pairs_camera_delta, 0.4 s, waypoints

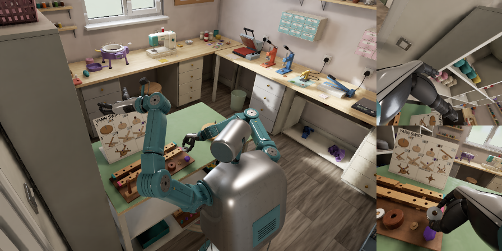R -15 145 1485, -41 84 34, -53 -53 66, 21, tips 15 22 124, 16 71 125, 6 44 65. L -304 -113 943, -59 -45 67, 76 -60 27, 96, tips 15 12 123, 21 -106 124, 4 -106 125. Base. Camera 1120, 3 -80 -60

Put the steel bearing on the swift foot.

R: position x=+60 y=-68 z=+34 rotation rx=-0.5 ry=+11.7 rz=+8.5 grip=-15 thumb thumb_x=+2 thumb_y=+19 thumb_z=-5 index index_x=+2 index_y=-19 index_z=-5 middle middle_x=+0 middle_y=+1 middle_z=-2 | L: position x=+0 y=+0 z=+0 rotation rx=+0.0 ry=+0.0 rz=-0.1
